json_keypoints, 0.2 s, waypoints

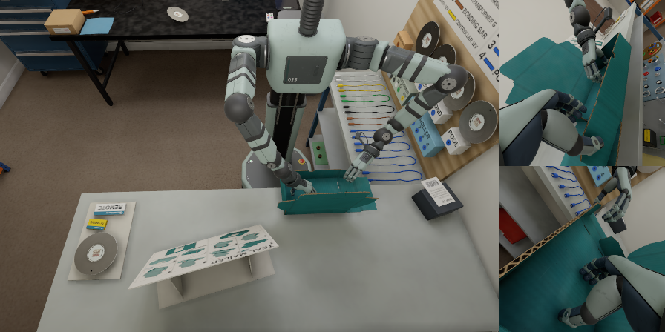R 465 21 874, 16 0 -99, 5 100 1, 61, tips 11 4 104, 17 78 105, 3 76 105, -11 77 102. L 392 223 914, 27 -25 -93, -68 63 -37, 45, tips 13 -11 105, 17 -68 105, 3 -68 105, -11 -68 102. Base. Camera 909 -198 1874, -50 0 -86, 0 100 0
{"right": {"points": [446.3, 21.1, 992.9, 463.1, -19.2, 874.0, 467.0, 61.7, 874.7], "thumb": [10.6, 3.5, 104.1], "index": [17.4, 78.1, 104.6], "middle": [2.9, 76.3, 105.4], "ring": [-10.5, 76.7, 102.1]}, "left": {"points": [358.7, 252.6, 1025.0, 369.6, 242.9, 901.6, 413.6, 202.1, 925.6], "thumb": [12.6, -10.6, 104.5], "index": [17.4, -67.7, 105.3], "middle": [3.0, -68.0, 105.3], "ring": [-10.7, -68.1, 102.1]}, "base": [0.0, 0.0, 0.000]}

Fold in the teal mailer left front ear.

{"right": {"points": [446.7, 17.7, 981.0, 462.9, -23.6, 862.5, 466.9, 56.4, 862.2], "thumb": [12.8, 3.7, 104.6], "index": [17.6, 75.5, 105.3], "middle": [2.9, 76.5, 105.4], "ring": [-10.5, 76.9, 102.1]}, "left": {"points": [387.1, 244.1, 1027.3, 398.1, 234.4, 903.9, 442.0, 193.8, 927.8], "thumb": [12.5, -10.8, 104.6], "index": [17.4, -67.9, 105.4], "middle": [3.0, -68.2, 105.3], "ring": [-10.6, -68.3, 102.1]}, "base": [0.0, -0.1, 0.000]}
